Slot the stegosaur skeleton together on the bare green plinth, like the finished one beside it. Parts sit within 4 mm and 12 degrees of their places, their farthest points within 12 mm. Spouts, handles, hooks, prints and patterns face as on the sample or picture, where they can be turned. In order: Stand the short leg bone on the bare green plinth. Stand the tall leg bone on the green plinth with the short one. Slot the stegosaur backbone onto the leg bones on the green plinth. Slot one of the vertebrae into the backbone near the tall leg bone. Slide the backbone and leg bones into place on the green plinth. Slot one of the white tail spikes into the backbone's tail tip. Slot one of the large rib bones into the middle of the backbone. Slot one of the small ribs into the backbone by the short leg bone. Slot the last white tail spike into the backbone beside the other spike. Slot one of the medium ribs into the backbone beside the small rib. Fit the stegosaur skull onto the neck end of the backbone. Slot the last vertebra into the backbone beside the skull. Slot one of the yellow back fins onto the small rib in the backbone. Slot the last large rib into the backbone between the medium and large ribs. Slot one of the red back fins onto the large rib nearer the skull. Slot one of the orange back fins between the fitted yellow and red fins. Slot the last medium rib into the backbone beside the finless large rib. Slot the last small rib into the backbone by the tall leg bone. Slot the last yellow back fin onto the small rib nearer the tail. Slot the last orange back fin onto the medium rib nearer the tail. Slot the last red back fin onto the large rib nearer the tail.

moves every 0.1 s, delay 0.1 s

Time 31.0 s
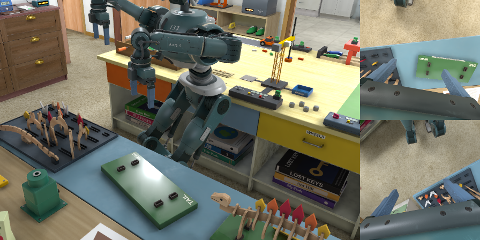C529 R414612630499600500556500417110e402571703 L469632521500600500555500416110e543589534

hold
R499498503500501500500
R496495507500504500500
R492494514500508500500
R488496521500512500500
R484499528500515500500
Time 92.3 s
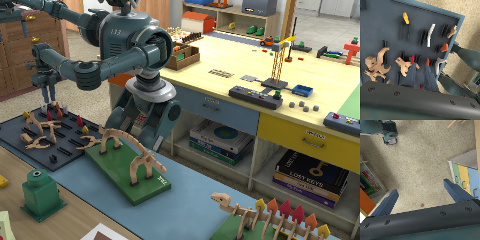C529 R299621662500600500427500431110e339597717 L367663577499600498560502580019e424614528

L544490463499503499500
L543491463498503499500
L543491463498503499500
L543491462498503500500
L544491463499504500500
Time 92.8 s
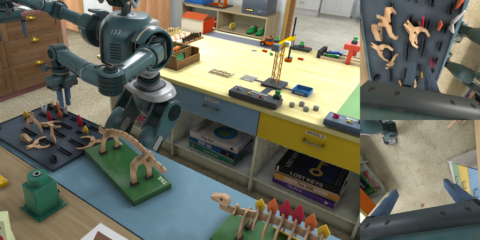C529 R299621662500600500427500431110e339597717 L387659560499600496564504577019e448612512

L544491463499504499500
L543492463498503499500
L542492463498503499500
L543491463498503499500
L543491463499503499500
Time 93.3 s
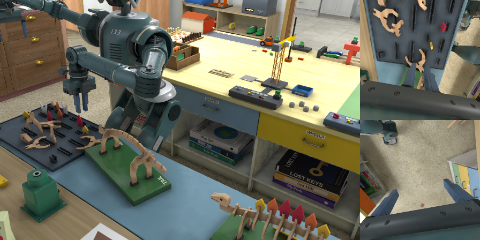C529 R299621662500600500427500431110e339597717 L409654540498600493568506573019e479609507

L543491463499503500500
L543492463498503500500
L543492463498503499500
L543492463498503499500
L542492464498503499500
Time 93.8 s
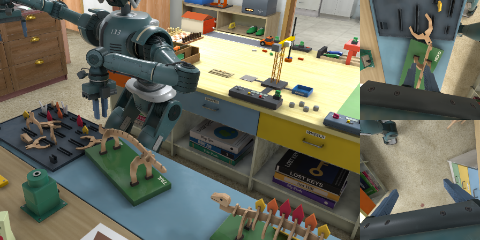C529 R299620662500600500427500431110e339597717 L431649520498600491572508568019e509607513

L541493466498503499500
L535496470499503499500
L529498475499502500500
L520501481499502500500
L514502488
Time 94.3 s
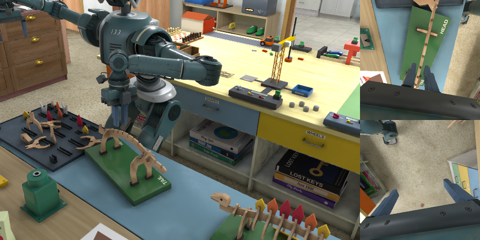C529 R299621662500600500427500431110e339597717 L453646501498599489576509564019e526605525

L507502494
hold
hold
hold
hold
hold
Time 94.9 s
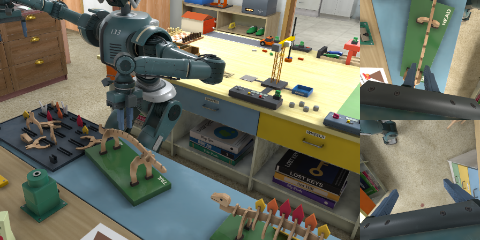C529 R299620662500600500427500431110e339597717 L456647497498599488577510563019e529605527

L499500501
hold
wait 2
L500503500
L500507499
L500512499
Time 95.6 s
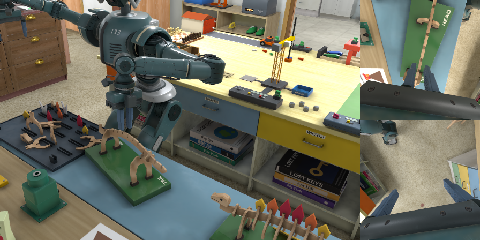C529 R299620662500600500427500431110e339597717 L456647497498599488577510563019e529605527

L500514498
L500514498
L501514499
L500510499
L500506499
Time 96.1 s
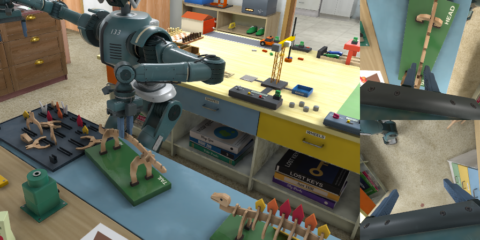C529 R299621662500600500427500431110e339597717 L456655497498599488577509563019e529605527

L500503499
L500502500
hold
hold
L500500500500501500481
hold
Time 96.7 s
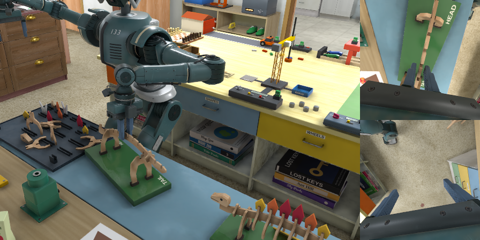C529 R299621662500600500427500431110e339597717 L456656496498599488577510563019e529605527

L500500500500500500500
hold
hold
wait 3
L499499500500500499500
L498499499500500498500
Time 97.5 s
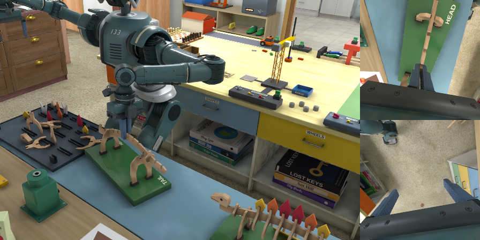C529 R299620662500600500427500431110e339597717 L456656496498599488577509563005e529605527

L497499498501501497500
L496499498501501497500
L496500498502501497500
L496500497502501496500
L496500497502501497500
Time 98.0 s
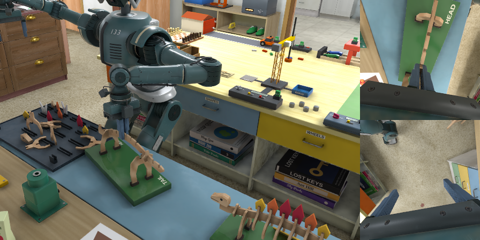C529 R299620662500600500427500431110e339597717 L455656496503599490578504562005e525606524

L497500498501501498500
L498500499
hold
hold
L498500499499502501500
L498500499499503501500
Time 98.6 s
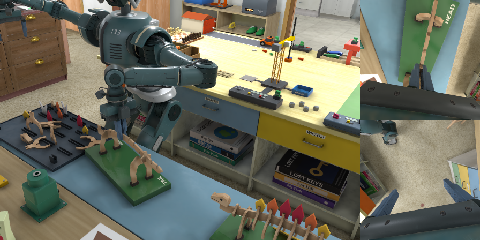C529 R299620662500600500427500431110e339597717 L454656495507600493579499562005e522607521

L498501499
L498502499500502502500
L498503499501502502500
L499504500501502503500
L499505500502502503500
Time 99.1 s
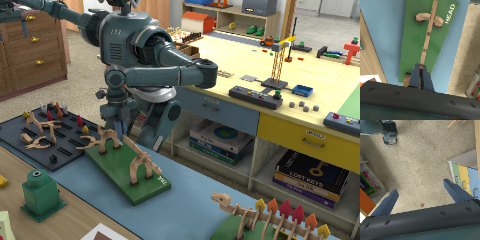C529 R299620662500600500427500431110e339597717 L454656495506600494579499561005e522607521

L499506500502502503500
L498507501503502503500
L498508501503502503500
L499509501503502503500
L499510501
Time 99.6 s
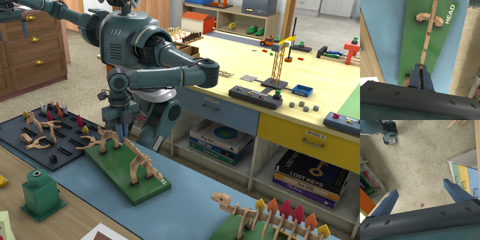C529 R299620662500600500427500431110e339597717 L454658494502600497579500561005e524607522

L499512500
L500513500503502502500
L500513500
hold
hold
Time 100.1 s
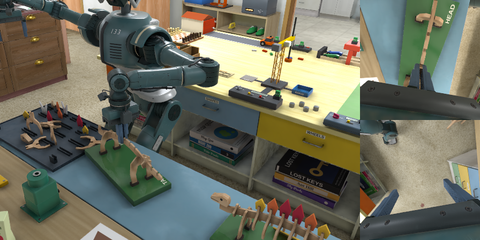C529 R299621662500600500427500431110e339597717 L454658494501600497580501561005e524606523

L500507500
L499502501
L498501502
L497500503502501501500
L496500504
L496500505502501502500
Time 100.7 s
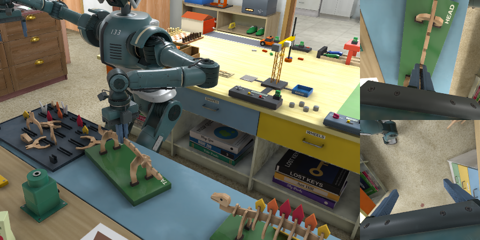C529 R299620662500600500427500431110e339597717 L454658494502600497580500561005e524607522

L496502505503501503500
L497504504504501504500
L497507504505501504500
L497509504505501504500
L497511504506501504500
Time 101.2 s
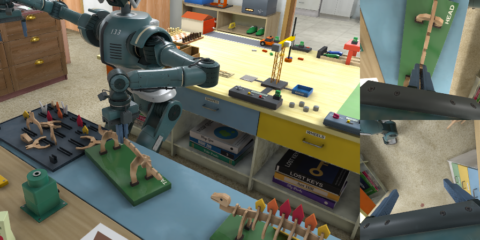C529 R299620662500600500427500431110e339597717 L454658494501600498580501561005e524606523

L497513504506501504500
hold
hold
L498507502502501501500
L499502501500501499500
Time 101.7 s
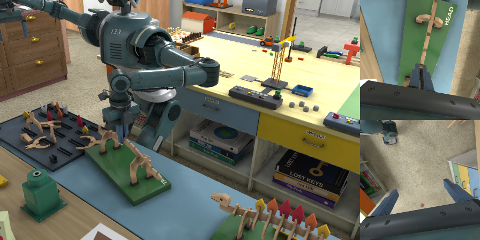C529 R299621662500600500427500431110e339597717 L454658494499600499579501561005e524606523

L498499501498501499500
L498498502497501498500
L497498502
L497500502
hold
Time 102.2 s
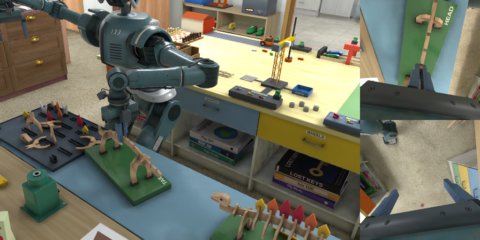C529 R299620662500600500427500431110e339597717 L454657495502600497579500561005e524607522

L498501502
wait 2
L498502502
L497502503
L497503503
L497504503502501502500
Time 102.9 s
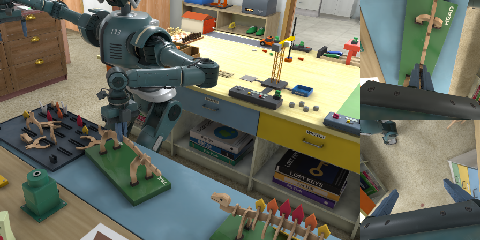C529 R299620662500600500427500431110e339597717 L454657495502600497579500561005e523607522

L497506502
L497506503503501503500
L498507503504501503500
L498508503504501503500
L498508503504501503500
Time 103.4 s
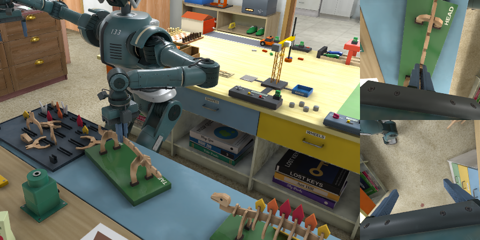C529 R299620662500600500427500431110e339597717 L454658494501600498580501561005e524606523

L498509503504501503500
L498510503
L497511503
L497510504
hold
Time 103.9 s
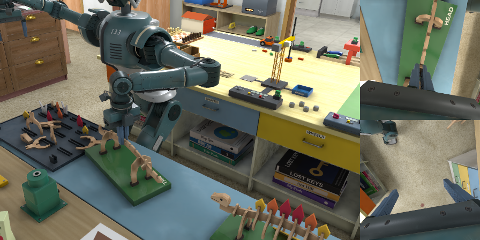C529 R299620662500600500427500431110e339597717 L455659493497600502580501561005e525606523

hold
L496510505501501500500
L495510506502501501500
L495511506
L496510505502501501500
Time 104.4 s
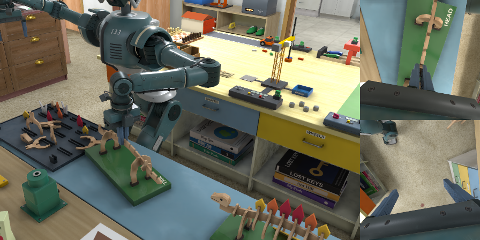C529 R299620662500600500427500431110e339597717 L454659494496600503580501561005e525606523

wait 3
L500508501501501500500
L501505500
L502503498
L503502496500501499500
L505502493
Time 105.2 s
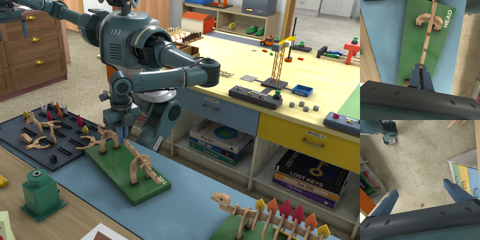C529 R299621662500600500427500431110e339597717 L454659494496600503580501560005e525606523

L507502491
L510503488
L512505486
L512504486
L512504487
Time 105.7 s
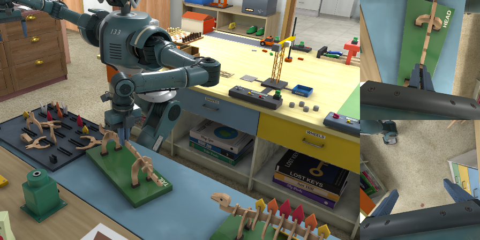C529 R299621662500600500427500431110e339597717 L456659491496600505580501560005e525606524

hold
L507504494
hold
hold
L506504494
L507504492497500497500
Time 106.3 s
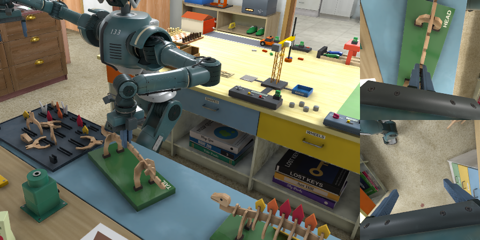C529 R299621662500600500427500431110e339597717 L458659489496600505580501560005e526606524

L510505488
L512504486
L514503486
L515503485498499498500
L516503483
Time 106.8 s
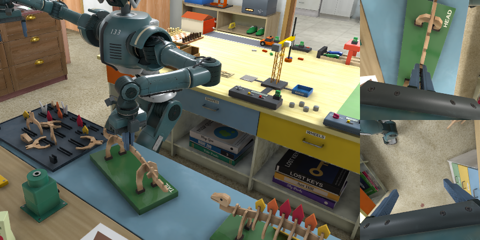C529 R299621662500600500427500431110e339597717 L460659485496600504581501559005e526606524

L516503482
L516503482
L516503482
L516503483
L516503483
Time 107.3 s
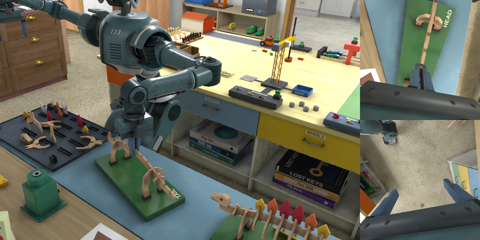C529 R299621662500600500427500431110e339597717 L465659478496600504581501559005e526606524

L515503485
L514503487
L511503490
L509503492
hold
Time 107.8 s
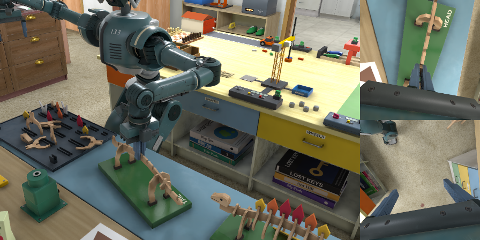C529 R299621662500600500427500431110e339597717 L471659472496600504581501559005e526606524

L505504496498498498500
L504504497
L504504498499499498500
hold
L504504498499499499500
